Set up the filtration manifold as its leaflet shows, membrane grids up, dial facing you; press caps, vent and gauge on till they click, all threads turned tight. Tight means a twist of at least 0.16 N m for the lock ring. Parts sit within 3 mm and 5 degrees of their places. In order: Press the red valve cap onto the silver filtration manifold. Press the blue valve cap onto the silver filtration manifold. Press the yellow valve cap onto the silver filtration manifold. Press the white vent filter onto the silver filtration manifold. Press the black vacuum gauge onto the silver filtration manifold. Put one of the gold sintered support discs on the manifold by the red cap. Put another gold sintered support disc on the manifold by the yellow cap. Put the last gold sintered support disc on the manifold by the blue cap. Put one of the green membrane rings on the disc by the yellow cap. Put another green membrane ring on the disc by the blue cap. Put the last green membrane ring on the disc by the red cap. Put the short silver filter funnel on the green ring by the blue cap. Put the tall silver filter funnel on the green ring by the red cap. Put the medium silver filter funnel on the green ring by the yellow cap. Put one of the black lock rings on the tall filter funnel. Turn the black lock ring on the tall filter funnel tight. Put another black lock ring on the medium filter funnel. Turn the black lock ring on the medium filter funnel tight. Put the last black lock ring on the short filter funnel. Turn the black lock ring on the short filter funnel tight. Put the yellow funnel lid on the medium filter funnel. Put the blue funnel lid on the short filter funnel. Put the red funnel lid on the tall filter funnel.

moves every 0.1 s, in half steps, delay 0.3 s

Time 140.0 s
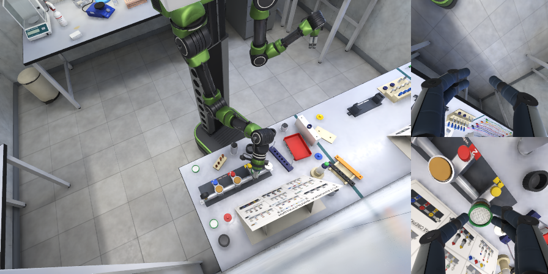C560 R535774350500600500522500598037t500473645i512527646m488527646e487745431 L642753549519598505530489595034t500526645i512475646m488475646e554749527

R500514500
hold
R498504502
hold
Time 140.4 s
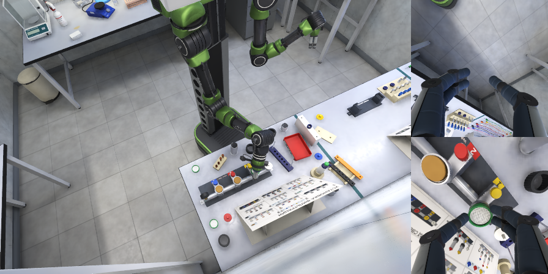C560 R535778351499600501522499598037t500473645i512527646m488527646e487745431 L642753549519598505530489595034t500526645i512475646m488475646e554749527

hold
hold
Rt500506499i500495499m500494499
R498498502t500502500i500498500m500498500
Rt500499500i500501500m500501500
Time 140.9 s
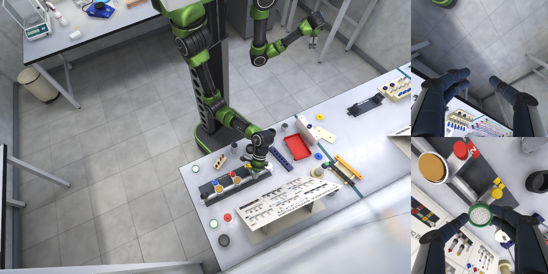C560 R535778351499600501522499598038t500472645i512527647m488528647e486745432 L642753550519598505530489595034t500526645i512475646m488475646e554749527

Rt500498500i500502500m500502500
Rt500497500i500504500m500504500
Rt500496500i500504500m500504500
Rt500494500i500506500m500506500
Rt500494500i500505500
hold
R498494500t500496500i500504500m500503500
R498478500t500495500i500505500m500505500
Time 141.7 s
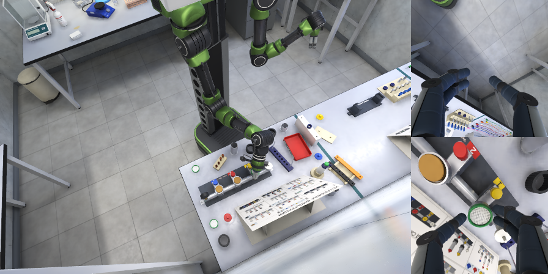C560 R535778351499600501522499598049t500466645i512532647m488533647e486745432 L642753549519598505530489595034t500526645i512475646m488475646e554749527

R495458497
R485436485
R470426469498502500500
R445440443500504500500
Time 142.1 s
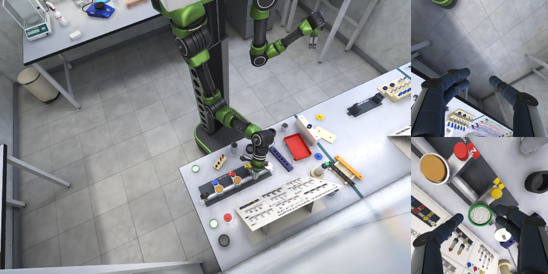C560 R535777350499600501522499598059t500461645i512537647m488537647e487745431 L642753549519598505530489595034t500526645i512475646m488475646e554749527

R423464420500506500500
R410494405500506500500
R403516399
R403530398498506500500
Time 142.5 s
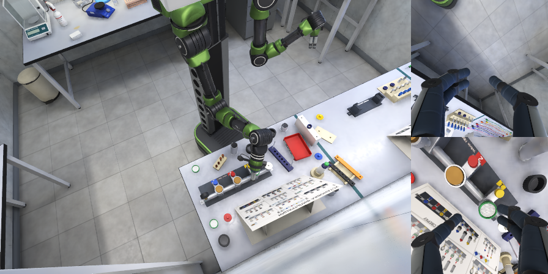C560 R530767345499600501523499597062t500460645i512539646m488539647e488744428 L642754550519598505530489595034t500526645i512475646m488475646e554749527

R403540399
R405546400498506500500
R404548402498506500500
R406548402
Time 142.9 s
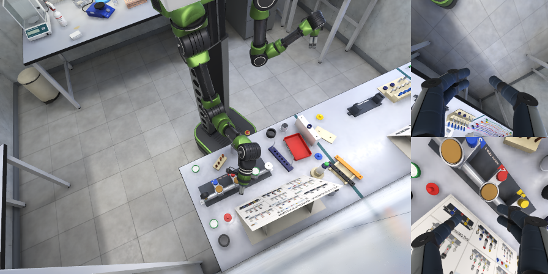C560 R516769330499600501526499597062t500459645i512539646m488539647e485742420 L641753549519598505530489595034t500526645i512475646m488475646e554749527

R406550402498506500500
R406550402
R406550402498506500500
R409552407498506500500
